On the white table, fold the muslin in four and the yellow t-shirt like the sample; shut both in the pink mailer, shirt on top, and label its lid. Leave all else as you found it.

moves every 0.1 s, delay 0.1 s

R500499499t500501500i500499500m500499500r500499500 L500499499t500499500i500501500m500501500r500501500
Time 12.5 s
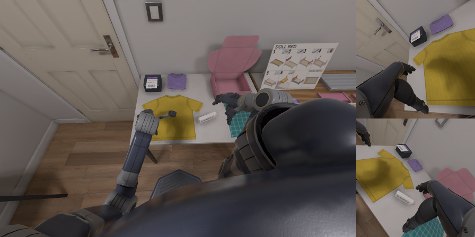C559 R551619329500600500461500592096t515488623i521606624m504606625r487607622l472604602e552629264 L466643327500600500539500408096t515512623i521394624m504394625r487393622l472396602e450629238 E477560

R497500498t500504501i500498501l500499500 L499499497t500497501i500502501l500501500
R493502497500499500500t500511503i500494502m500495500r500497500l500497502 L497500495500501500500t500489503i500506502m500505500r500504500l500503502
R486505496500498500500t500504501i500497501m500499500r500497500 L494500492500502500500t500497501i500503501m500504500
R478509494501497500500t500501500m500499500r500499500l500501500 L492500488500503500500m500501500r500501500l500499500
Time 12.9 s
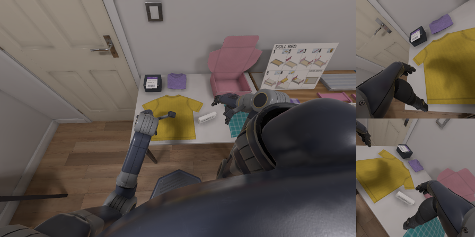C559 R549620328500600500460500592093t515495625i521602626m504603625r488604622l472603603e551630263 L465643326500600500538500407093t515506625i521398626m504397625r488396622l472397603e449629237 E477560

R472511493501496500500t500500499i500498500m500495500r500495500l500497501 L490500484500503500500t500499499i500502500m500504500r500505500l500503501
R470512492500496500500t500502499i500499499m500495500l500496502e460495479 L488500482500504500500i500501499m500505500l500504502
R469513492500496499500t500504500i500496499m500495500r500495500l500495502e464492474 L488499482501504500500t500497500i500504499m500505500r500505500l500505502
R469514492500496499500t500504500i500498498m500495500r500495500l500497501e465489471 L489500483500504500500t500498500i500500499m500501500r500503500
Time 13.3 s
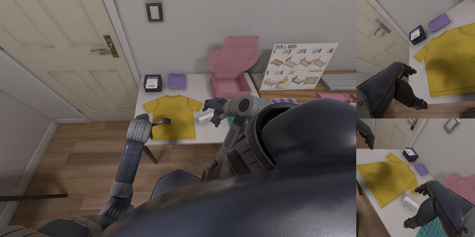C559 R537625326500600500455500589086t515496624i521595627m504599625r488599622l472597606e534629257 L461644320500600500533500405086t515504624i521405627m504402625r488401622l472403606e448630231 E477560

R470513493500496500500t500506500i500496498m500495500r500495500l500497501e468486471 L489500483500504500500t500489501i500498499m500503500r500503500
R469513493500496500500i500499499m500494500r500495500l500498501e474484470 L489500483500504500500t500497500i500498499m500504500r500504500l500502501
R469513492500496500500t500505500i500496500m500495500r500495500l499498501 L489500482500504500500t500492499i500508499m500511500r500505500l500504501
R469513492501496500500t500505500i500495500m500494500r500494500l499498500 L489500482500504500500t500498499m500506500r500506500l500504501
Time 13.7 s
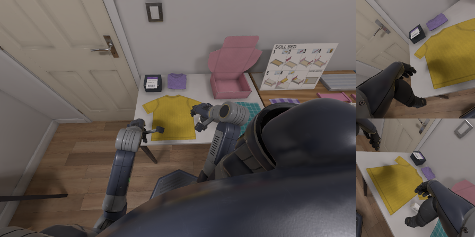C559 R523631323500600500450501587075t515503624i521592625m504592625r488593622l473590609e520623244 L456644312500600500527500404078t515498625i521404626m504406625r488406622l473408608e446630222 E477560

R470513493501496500500t500505500i500495500m500495500r500495500l500496500 L489500483500504500500t500492500i500510500m500505500r500510500l500506501
R470513493500496501500t500505500i500495500m500495500r500495500l500496500e489484476 L490500483500504500500t500495500i500505500m500505500r500505500
R478509495500497501500t500505500i500495500m500495500r500495500l500498500e483484484 L492500487500503500500i500504500r500505500
R490504497t500505500i500498500m500499500e480486493 Lt500497500m500501500
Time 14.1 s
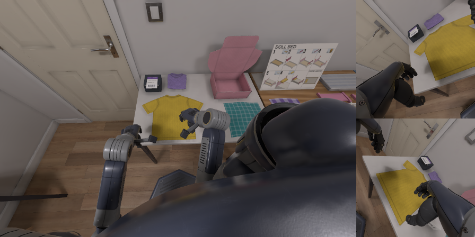C559 R510637320500600500445500583062t515508624i521585625m504586625r488586622l473585609e515616232 L452644306500600500521500402060t515490624i521416626m504414625r488414622l473415610e445629213 E477560

Rt501515499i500492500m500496500e480488499 Lt500489500i500506500m500502500
R497501499t500504500i500495500m500495500r500495500l500496500e483488498 L500499497500501500500t500496500i500505500m500505500r500504500l500503500
R486506496500498500500e489486490 L496500491500502500500r500504500
R475511493500496500500t500504500i500497500r500494500l500494500e487480485 L491500485500503500500t500499500i500504500m500505500r500505500l500503500
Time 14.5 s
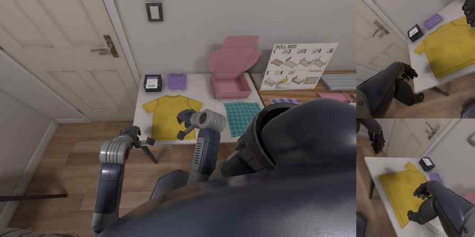C559 R507638320500600500444500583047t515518624i521578625m504581625r488581622l472583609e507610230 L451644304500600500519500402049t515484624i521421625m504419625r488418622l473417610e445629210 E477560

R472512492500496500500t500499500i500499500r500499500l500499500e482475485 L490499483500504500500m500505500r500505500l500503500
R475510494501497500500t500502500i500496500m500495500r500496500l500496500e485478488 L491500485500504500500t500492499i500504499m500502499r500505500l500505500
R483507496501498500500t500503500m500498500e490484492 L494500490t499500500i500501500m500501500r500501500l500501500
R490504498500498500500t500512498i500494499m500497499e494491496 L497500495500501500500t500495500i500504500m500502500r500502500l500502500
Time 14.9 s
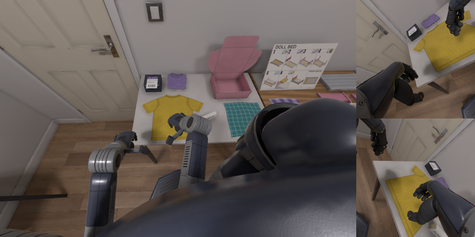C559 R496643318500600500440500580043t515518624i521576625m504577625r488577622l472578609e501601225 L447644298500600500514500401041t515480624i521425625m504423625r488424622l473422610e445627203 E477560

R496502499t500501500i500499500m500499500e497495499 L499500498t500501500i500500501m500500501r500501500l500499500
Rt500497500m500498500e499498499 Lm500502500l500502500
Lt500502500i500499500
hold
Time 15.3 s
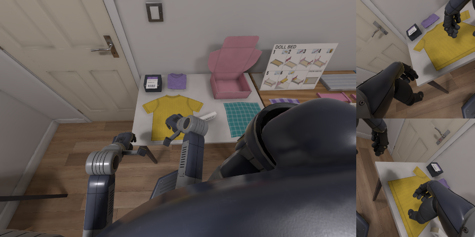C559 R494644317500600500439500579038t515521624i521573625m504575625r488575622l472577609e499599224 L446644297500600500514500401040t515480624i521426626m504425625r488425622l473422610e445626201 E477560

L501499499
hold
R502499499
hold
hold
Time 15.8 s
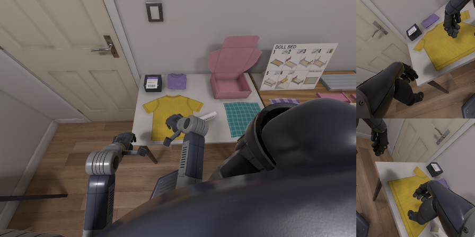C559 R494644317500600500439500579040t515520624i521574625m504575625r488575622l472577609e499599224 L446644297500600500514500401040t515481624i521426626m504425625r488425622l473423610e445626201 E477560

hold
Re495496501
Re488490502
hold
hold
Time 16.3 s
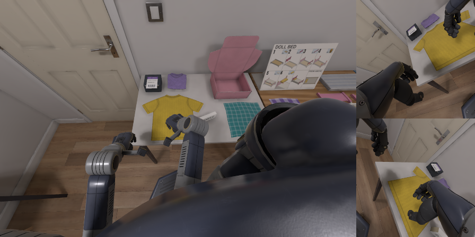C559 R494644317500600500439500579040t515520624i521574625m504575625r488575622l472577609e497597224 L446644297500600500514500401040t515481624i521426626m504425625r488425622l473423610e445626201 E477560

hold
hold
B500495498
B499487494
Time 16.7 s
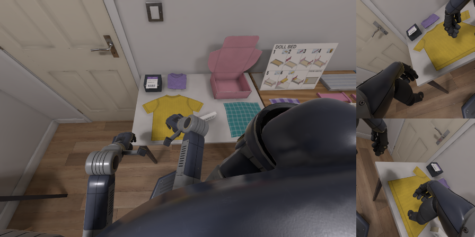C559 R494644317500600500439500579040t515520624i521574625m504575625r488575622l472577609e496596224 L446644297500600500514500401040t515481624i521426626m504425625r488425622l473423610e445626201 E477560

B497478489
B496469485
B495460481
R503500500 B495453477
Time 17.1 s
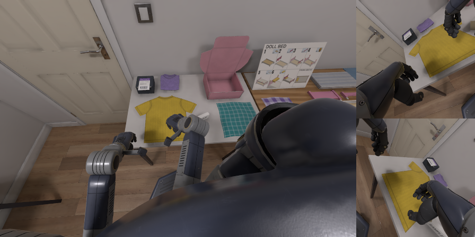C559 R495644317501600500439500579040t515520624i521574625m504575625r488575622l472577609e495596224 L447644297500600500514500401040t515481624i521426626m504425625r488425622l473423610e444626201 E477560

B494447474
B493442472
B492437470
B491434468
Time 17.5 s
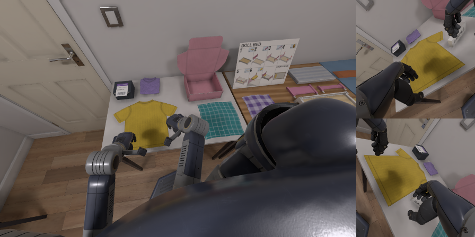C559 R495644317500600500439500579040t515520624i521574625m504575625r488575622l472577609e494596223 L446644297500600500514500401040t515481624i521426626m504425625r488425622l473423610e443626199 E477560

B491432467
B491432467
B491433467
B491434468
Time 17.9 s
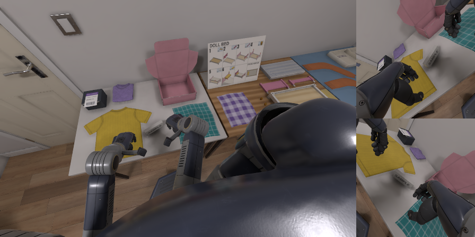C559 R494644317500600500439500579040t515520624i521574625m504575625r488575622l472577609e492596223 L446644297500600500514500401040t515481624i521426626m504425625r488425622l473423610e442626199 E477560

B492437470
B493442472
B494448474
B494454477
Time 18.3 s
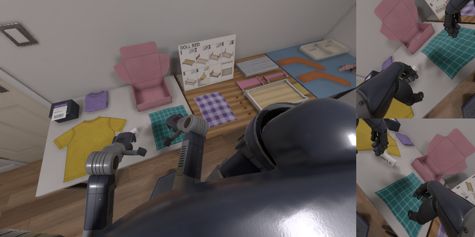C559 R494644317500600500439500579040t515520624i521574625m504575625r488575622l472577609e493596223 L445644297500600500514500401040t515481624i521426626m504425625r488425622l473423610e442626199 E477560

B495461481
B497469485
B498478490
B498487494
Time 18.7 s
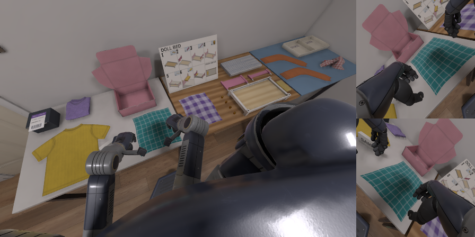C559 R494644317500600500439500579040t515520624i521574625m504575625r488575622l472577609e494596224 L445644297500600500514500401040t515481624i521426626m504425625r488425622l473423610e443626200 E477560

hold
hold
hold
hold
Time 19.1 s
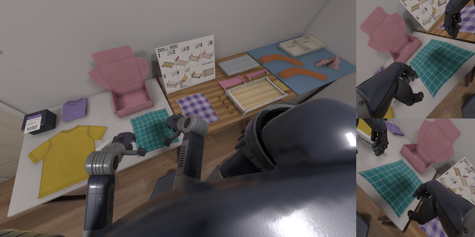C559 R494644317500600500439500579040t515520624i521574625m504575625r488575622l472577609e496596224 L446644297500600500514500401040t515481624i521426626m504425625r488425622l473423610e445626201 E477560

hold
hold
E512498
E537494
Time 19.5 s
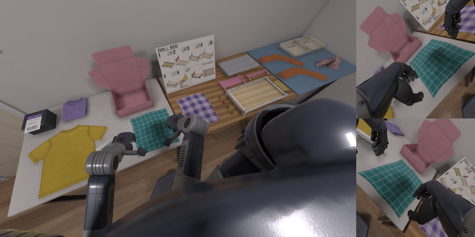C559 R495644317500600500439500579040t515520624i521574625m504575625r488575622l472577609e496596224 L446644297500600500513500401040t515481624i521426626m504425625r488425622l473423610e445626201 E477560

E566489
E582487
E576488
E551492
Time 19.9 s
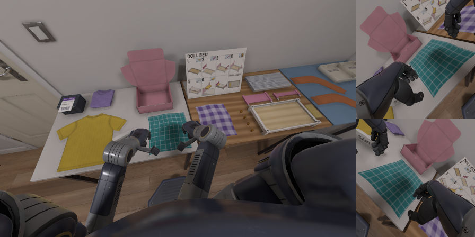C557 R517644315500600500462500592040t515520624i521574625m504575625r488575622l472577609e494597225 L465645308500600500487500401040t515481624i521426626m504425625r488425622l473423610e439627216 E492557

hold
hold
hold
hold
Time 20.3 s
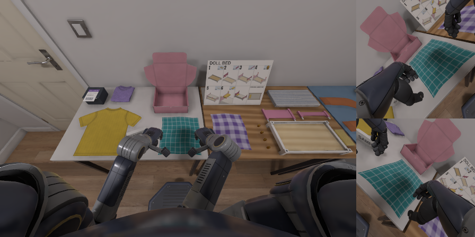C556 R527645311500600500474500597040t515520624i521574625m504575625r488575622l472577609e493597225 L475645312500600500474500403040t515481624i521426626m504425625r488425622l473423610e437627224 E500556

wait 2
R500503500e504504498 L501503500
R500508500e507508496 L502508501
R501513501 L504513501
R501517502501501501500 L505517502501500500500
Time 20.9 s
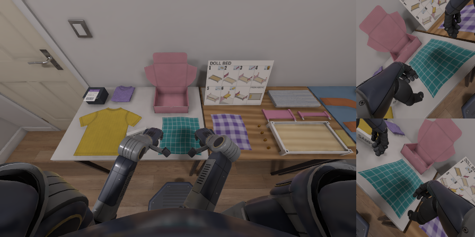C556 R527646312500600500474500597040t515520624i521574625m504575625r488575622l472577609e494599224 L475647312500600500474500403040t515481624i521426626m504425625r488425622l473423610e437627224 E500556

R501519502 L504519503
R501520502501500500500e500500502 L503519502501501500500
R501520502e499499502 L503519501
R500520501501500500500e502502500 L503520501501500500500
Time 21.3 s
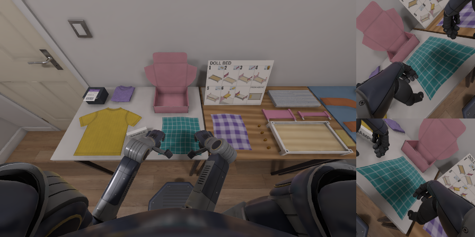C556 R527655313499600501475499597040t515520624i521574625m504575625r488575622l472577609e496601224 L476655314500600501473501404040t515481624i521426626m504425625r488425622l473423610e435626222 E500556

R501520500e503504498 L502520500
R501519499501501500500e500501501 L501519499501500500500
R501519499e499501502 L501519499
R500519499e502503501 L501519499
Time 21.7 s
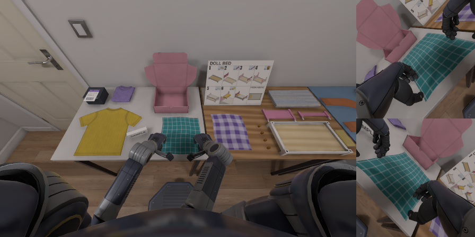C556 R527664313500600502475498597040t515520624i521574625m504575625r488575622l472577609e496602225 L477664314500600502473502404040t515481624i521426626m504425625r488425622l473423610e434625220 E500556

R500515500e504504500 L500514499
R501510499e503503500 L500509499
Re501502500 L500505500
R500501499
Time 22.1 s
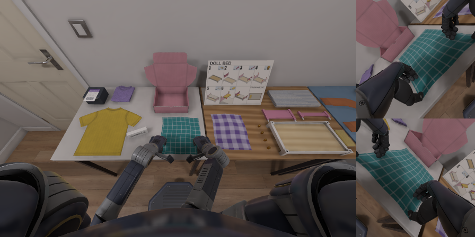C556 R528670313500600502476498597040t515520624i521574625m504575625r488575622l472577609e497603225 L477670314500600502473502404040t515481624i521426626m504425625r488425622l473423610e434625219 E500556

hold
hold
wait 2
L501499498
hold
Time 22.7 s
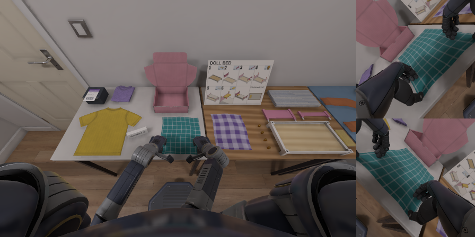C556 R527670313500600502476498597040t515520624i521574625m504575625r488575622l472577609e497603225 L477670314500600502473502404040t515481624i521426626m504425625r488425622l473423610e434625219 E500556

hold
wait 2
R501501499 L501501499
L501502499
R500501499
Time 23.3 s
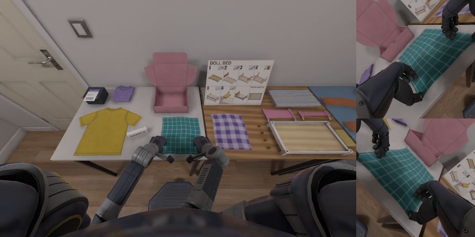C556 R528671313500600502476498597040t515520624i521574625m504575625r488575622l472577609e497603225 L477671314500600502473502404040t515481624i521426626m504425625r488425622l473423610e434625219 E500556

hold
R500501499 L500501500
R501501500t500502500i500499500r500497500l500498500 Lt500498500i500502500r500503500l500502500
R501501500t500509499i500494499m500498500 Lt501491499i500505499m500502500
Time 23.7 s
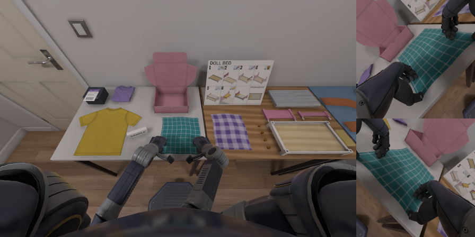C556 R527671313500600502476498597040t515520624i521574625m504575625r488575622l472577609e497603225 L477671314500600502473502404040t515481624i521426626m504425625r488425622l473423610e434625219 E500556

Rt500503500i500498500m500499500r500495500l500495500 Lt500497500i500502500m500501500
R501501499t501510498i500494499m500496499r500495500l500495500 L500500499t500490498i500505499m500504499
Rt500498501i500501500m499500500 Lt499502500i500499500m499500500r500502500l500503500
Rt500507499i500496499m500498500r500497500l500497500 Lt500493499i500504500m500502500
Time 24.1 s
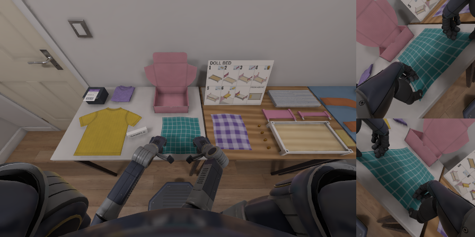C556 R528672313500600502476498597028t516527623i521568625m504572625r488569622l472571609e498603225 L477671314500600502473502404028t515473623i521431625m504428625r488428622l473425610e434625219 E500556

Rt499497502i500501501m500498501r500501500l500501500 L501501499t500503502i500500501m500502501l500501500
R500501499t500502500i500498500m500499500r500499500l500498500 Lt500497500i500502500m500501500l500501500
Rt501516495i500491498m500495498r500497500l500497500 Lt501489497i500507498m500504499r500506500l500506500
Rt503528489i500483495m500491497r500496500l500496500 Lt501483495i500510497m500506498r500507500l500507500
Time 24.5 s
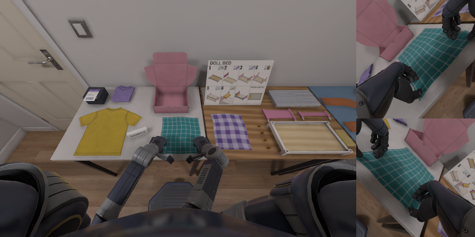C556 R527672314500600502476498597025t515529624i521567625m504571625r488568622l472569609e498603225 L477672314500600502473502404025t515471624i521432625m504430625r488430622l472428610e434625219 E500556

R501501500t503529488i500484495m500491498 Lt502480493i500511497m500507498
R501501500t502517493m500493499r500497500l500497500 Lt502480492i500511497m500507498r500503500l500503499
Rt501508497i499490497r500496500l500496500 L500500500t499513505i500493503m500497502r500501500
Rt501503500i499492498m500498500r500495500l500495500 L500501500t499507503i500498501m500499501r500502500l500502500
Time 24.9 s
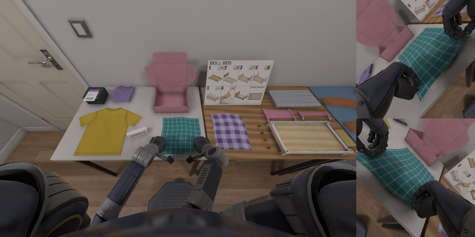C556 R528672314500600502476498597000t516550617i521559623m504561623r488563622l472565609e498604225 L477672314500600502473502404000t516451618i521442623m504438623r488437622l472435609e434625219 E500556

R500501499t500497502i499494499m500499501r500496500l501496500 Lt499518506i500494502m500499502r500498500l500498500
Rt500494503i500496500m500500501r500497500l501497500 L501501499
R501502499t500493503i500499500r500497500l500498500
Rt500493503i500501501m500501501l500498500 Lt500507501i500497501
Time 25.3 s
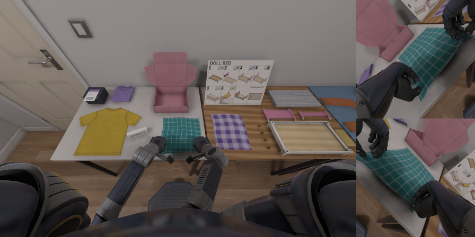C556 R527672314500600502476498597000t516546620i521556624m504560624r488558622l473560609e498604225 L477672314500600502473502404014t515466623i521437625m504436625r488435622l472434609e434625219 E500556

Rt500494503r500499500l500499500 Lt500501500i501500500r500506500l500505500
Rt500493502i500503501r500502500l500502500 Lt500495499i500503499m500501500
Rt499491502i500505501m500501501r500505500l500505500 Lt501489497i500506498m500503499
Rt499490502i500506501r500505500l500505500 Lt502484495i499509498m500504499
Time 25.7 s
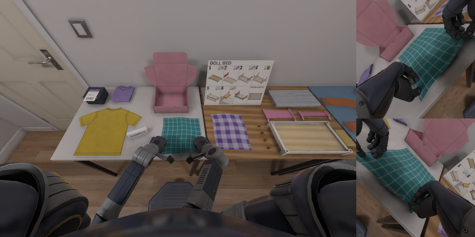C556 R528672314500600502476498597002t516542622i521556624m504560624r488558622l472560609e498604225 L477672314500600502473502404012t515464623i521438625m504437625r488440622l472438609e434625219 E500556

R500502499t500495502i500503501m500502501r500497500l500497500 Lt503479491i499511496m500506498
R500501499t501502500i500498500m500501500 Lt502480491i499511496m500506498r500501500l500501500
R501500500t501510497i500494498m500498499 Lt499513505i500498502m500500502r500499500l500499500
Rt502515494i500491497m500496499 Lt500507503i500500501m500498501r500502500l500503500
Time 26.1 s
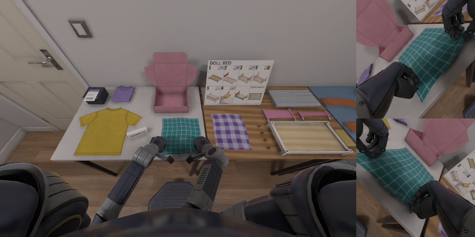C556 R527672314500600502476498597003t516541622i520557624m504560624r488557622l472559609e498604225 L477672314500600502473502404000t516450619i520443623m504443623r488442622l472439609e434625219 E500556

L500500500t501494498i500507498m500502500r500503500l500504500
R500499499 Lt503477489i500512495m500506497r500504500
Rm500499500r500499500l500499500 Lm500506498
Rt502508497m500499500 Lt500513504i500496502m500496502r500499500l501500500
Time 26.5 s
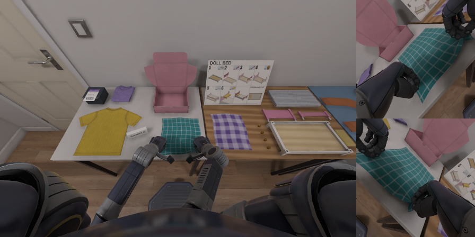C556 R527672314500600502476498597000t516547620i521556624m504557623r488556622l472558609e498604225 L477672314500600502473502404000t515451620i521444624m504445623r488445622l472443609e434625219 E500556

Rt501503499i500495499m500500501l500499500 L501500499r500496500l500496500
Rt500498502i500498500m500502501r500499500l500499500 L501498499i500496502m500496502
Rt500497502i500499500l500499500 L501495499i500495502
Rt500496502r500499500l500498500 L501493500t500509501i500492501m500494501r500493500l500493500
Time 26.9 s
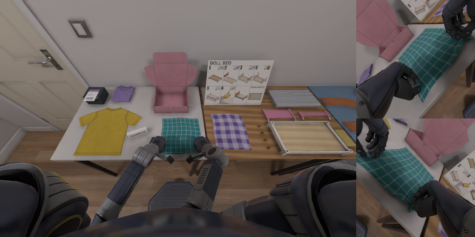C556 R527672314500600502476498597000t515545621i521556624m504557624r488555622l472557609e498604225 L477671314500600502473502404008t515464624i521441626m504441625r488441622l472439609e434625219 E500556

Rt500497501r500499500 L502493500t500504500i500497499m500497500r500497500l500497500
Rt500496502i500500501m500501501 L503495500t500508500i500494499m500493500r500492500l500493500
Ri500501501 L505497501t500505500m500495500
Rt500496501r500499500 L505498501t500507500i500494500m500493500r500493500l501492500
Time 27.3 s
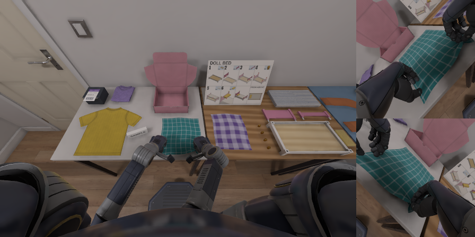C556 R527672314500600502476498597000t515542623i521556625m504559625r488554622l472555609e498604225 L478669314500600502473502404022t515472624i521434625m504435625r488435622l472433609e434625219 E500556

Rt500497501m500499500r500498500l500499500 Lt500510500i500490500m500489500r500490500l501489500
Lm500491500l500491500
Ll500495500
hold
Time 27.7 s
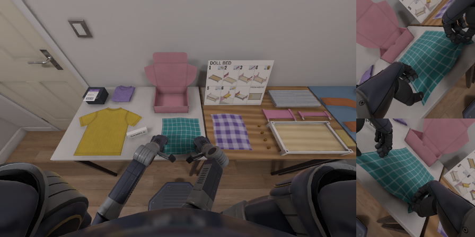C556 R527672314500600502476498597000t515542623i521556625m504558625r488552622l472554609e498604225 L479669315500600502473502404042t515481624i521424625m504424626r488424622l472422609e434626220 E500556

Lt499500500i500501500m500501500r500501500l500501500
Rt500497501 Lt500505500i500495500m500495500r500495500l500495500
L500501500t500505500l500495500
hold
Lt500502500
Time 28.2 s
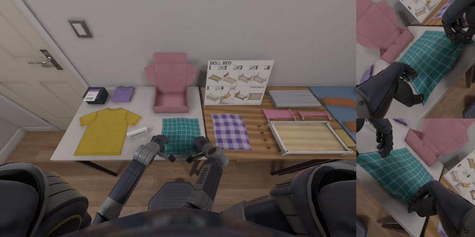C556 R527671314500600502476498597001t515541623i521556625m504558625r488552622l472554609e498604225 L479669315500600502473502404052t515486624i521419625m504419626r488419622l472417609e434626220 E500556

L501499499
hold
L501501499
L500503499
L500504499
L501504499
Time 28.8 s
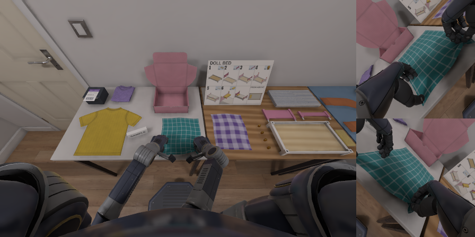C556 R527671314500600502476498597001t515541623i521556625m504558625r488552622l472554609e498604225 L479670315500600502473502404054t515487624i521419625m504419626r488419622l472416609e434626220 E500556

L501503499
hold
hold
hold
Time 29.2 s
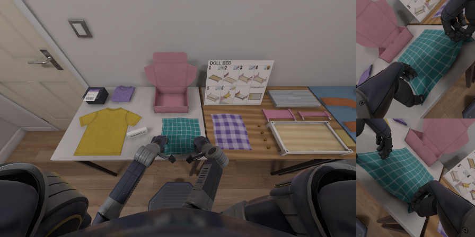C556 R527671314500600502476498597001t515541623i521556625m504558625r488552622l472554609e498604225 L479671314500600502473502404054t515487624i521419625m504419626r488419622l472416609e434626220 E500556

L500501500
hold
L501501500
L501502499
hold
L500502499
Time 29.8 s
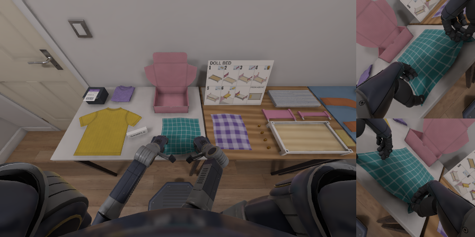C556 R527672314500600502476498597001t515541623i521556625m504558625r488552622l472554609e498604225 L479671315500600502473502404054t514488624i521419625m504419626r488419622l472416609e434626220 E500556

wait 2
L500503499t501499500
Lt501498500i500501500m500501500r500501500l500501500
L500502499t501496500i500502500r500506500l500506500
Lt501491500i500504500m500503500
Lt501494500i500503500r500505500
Lt501482498i500509499m500505499r500503500l500502500
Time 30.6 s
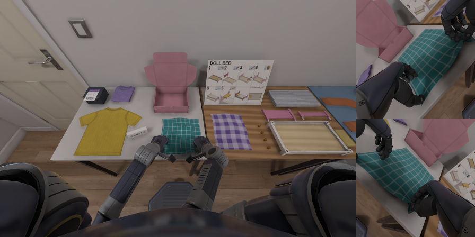C556 R527671314500600502476498597001t515541623i521556625m504558625r488552622l472554609e498604225 L479671315500600502473502404051t515486624i521421625m504420626r488423622l472421609e434626221 E500556

Lt502472494i500515498m500509498r500503500l500503500
Lt500501500i500501500m500501500r500499500l500499500
Lt499506502i500499501m500501501r500504500l500504500
Rt500493501i500503500m500502500r500508500l500506500 L500501499t499516503i500492501m500497501r500498500l500498500
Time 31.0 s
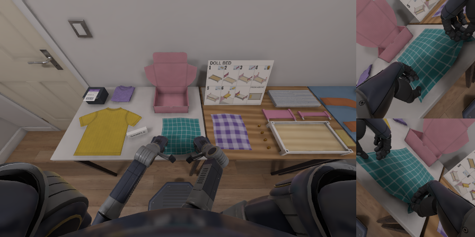C556 R527671314500600502476498597001t515541624i521556625m504558625r488552622l472554609e498604225 L479672315500600502473502404021t516466621i521432624m504427624r488426622l472424609e434626220 E500556

Rt500491501 Lt499511501
R500500499t500491501l500506500 L500500499t500512501m500499500
Rt500492501 Lt500510501
Rt500494501 Lt500507501
